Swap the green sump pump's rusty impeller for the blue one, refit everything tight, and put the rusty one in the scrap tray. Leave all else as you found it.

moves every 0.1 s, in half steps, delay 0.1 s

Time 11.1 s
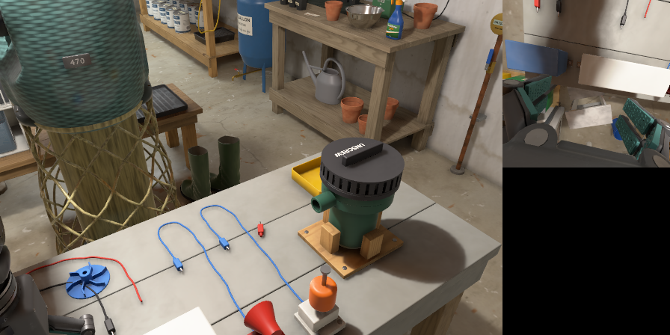C534 R433611312500600500591500542112e392482401

hold
R503494505500510500500
R507484515500526500500
R514472526498550500500
R520466535498576500500
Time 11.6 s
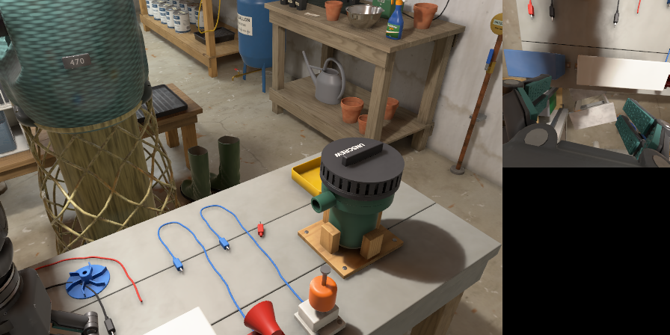C534 R434609314500600500594500533112e393481403

R520464535500588500500
R519470531502586500500
R516474525502584500500e531488540
R514474526500584500500e503480524
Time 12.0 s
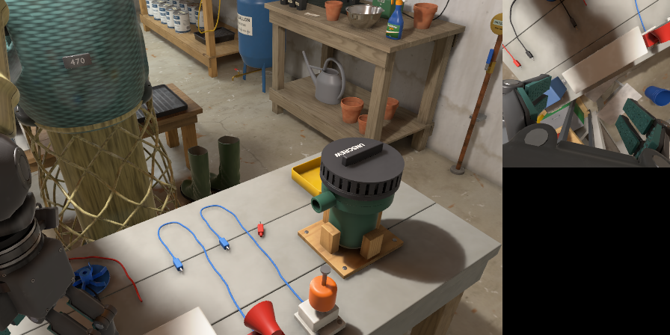C534 R438602322500600500593500465112e404477415

R513472524500584500500e487474515
R514472526500584500500e488476513
R516472525500584500500e486474513
R518470529500582500500e485472515
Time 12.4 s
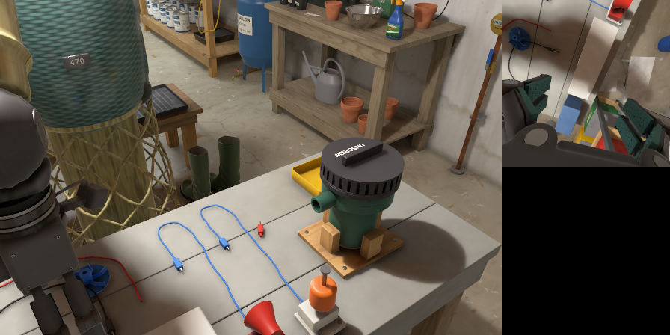C534 R441595327500600499553500415112e404472420

R517468531502582500500e483472514
R516468529502570500500e478472511
R514474526500550500500e477476505
R509484514500526500500e484486503
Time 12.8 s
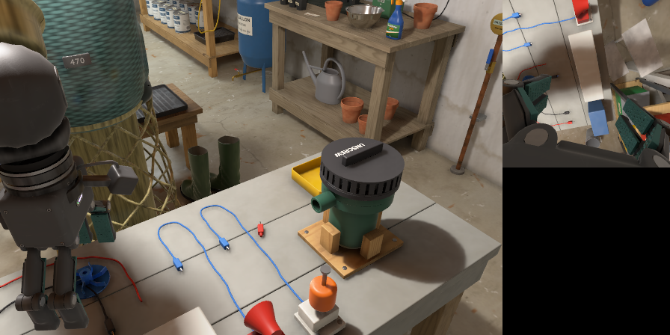C534 R445589333500600500500500400112e400466423

Re494496499
hold
R500500500500500500500
hold
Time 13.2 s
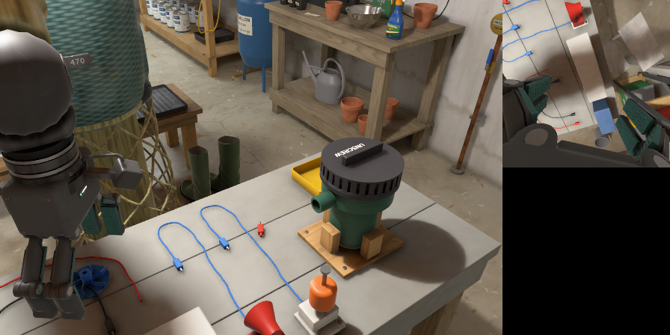C534 R446588334500600500492500400112e398464423

hold
Re485498489
Re471496480
Re466496474
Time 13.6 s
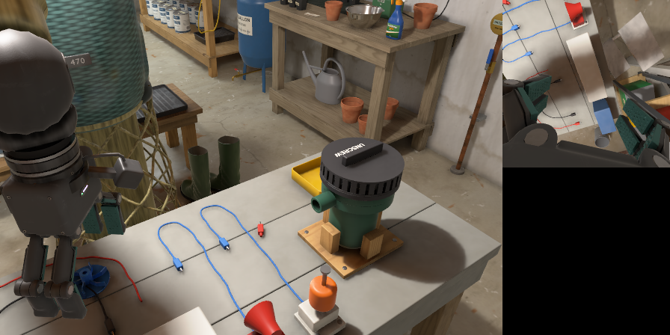C534 R446588335499600500492500400112e397464423

hold
hold
R502500502
hold
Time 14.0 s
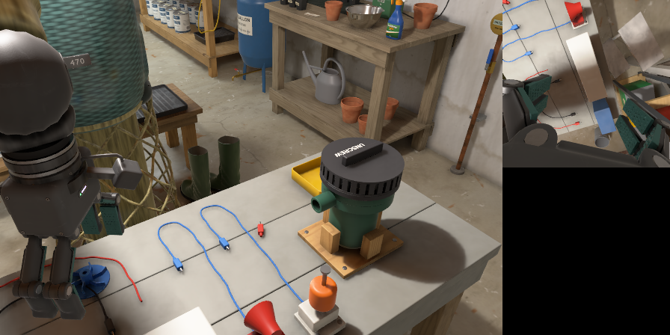C534 R446588335500600500492500400112e393463420

hold
hold
hold
B500500507
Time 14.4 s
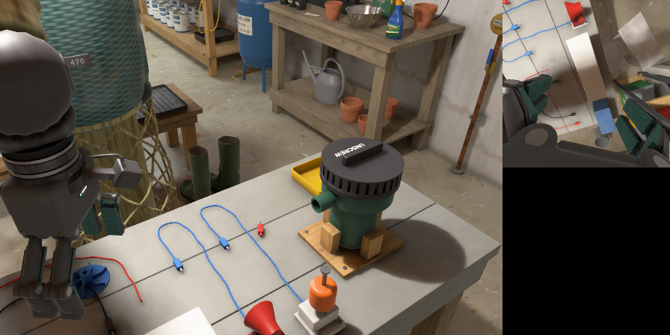C534 R446588335500600500492500400112e393463420

B500500518
B500500531
R505500503500500500500 B500500543
R505500503 B500500553
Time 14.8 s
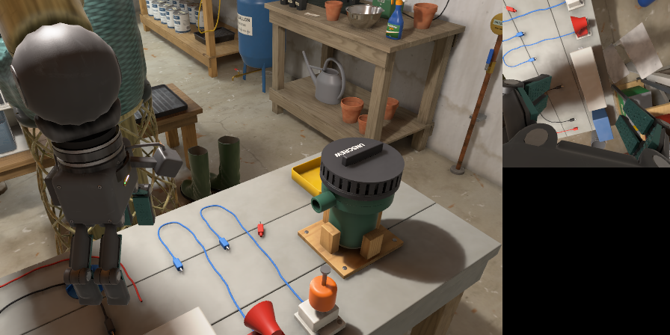C534 R459588340500600500499500400112e398463421

R504500501 B500500561
R502500502 B500500568
B500500573
B500500575
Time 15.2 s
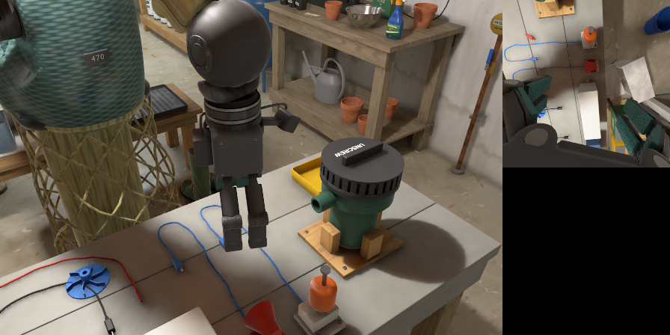C534 R495588361500600500519500402112e418464427

R500498502 B500500575
B500500573
B500500567
B500500560
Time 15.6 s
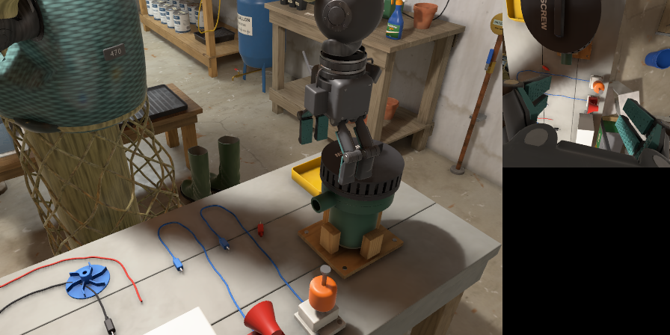C534 R530588393500600500540500408112e441464441

B500500552
B500500542
R498500498 B500500530
R497500497 B500500517
